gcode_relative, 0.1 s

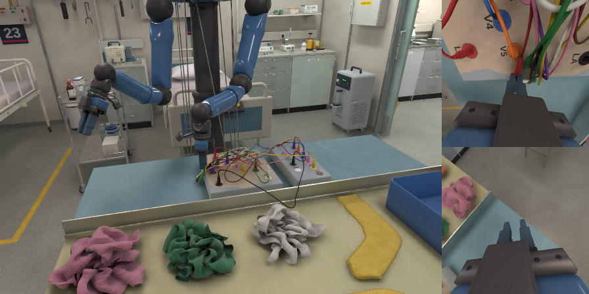R 432 -530 254, 45 -40 -80, -66 -75 0, 21. L 437 -118 59, -1 -1 -100, 97 -24 0, 2. Base. Camera 1483 -239 630, -89 17 -42, 20 98 -3

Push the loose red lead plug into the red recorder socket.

T2 G91 G1 X-2.7 Y-9.6 Z0.9 A-1.4 B0.4 C0.0 S0.0
